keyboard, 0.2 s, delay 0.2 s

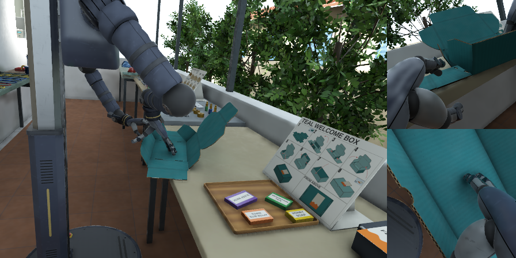R -141 406 1015, -36 91 -19, 81 41 43, 96, tips 17 -31 114, 27 144 96, 7 162 90, -17 145 97, -40 123 85. L -205 440 1270, 52 67 -53, -76 65 8, 69, tips 17 -36 123, 19 -122 116, 1 -117 125, -16 -129 112, -32 -112 97. Base. Camera 1234, 3 28 96, 99 -11 0

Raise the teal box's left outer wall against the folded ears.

L> d18 r15 s3 k6 e3 j8
